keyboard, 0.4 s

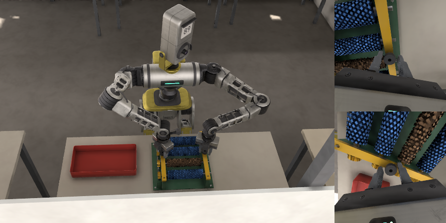R 22 1427 970, 0 100 0, 64 0 -77, 39. L 245 1428 984, 0 100 0, 95 0 -31, 39. Base. Camera 2346, 2 75 66, 100 -3 0

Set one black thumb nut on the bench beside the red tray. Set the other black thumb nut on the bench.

R> x39 L> x39
